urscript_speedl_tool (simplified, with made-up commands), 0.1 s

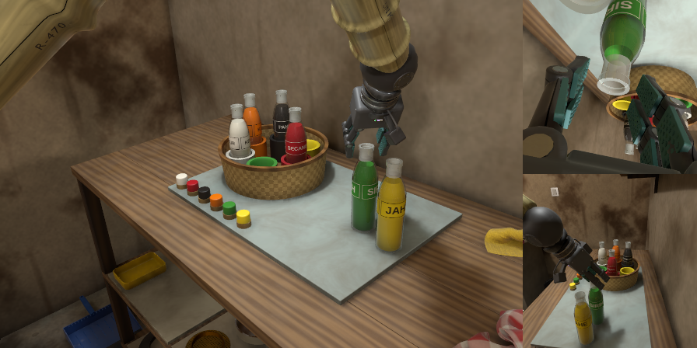R 184 375 858, -1 82 57, -100 0 -1, 54. Camera 581, -3 45 89, 100 6 0

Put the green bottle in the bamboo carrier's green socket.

speedl(in_tool([0.000, 0.000, 0.000, 0.00, 0.00, 0.00]), a=5)
rq_move(224)
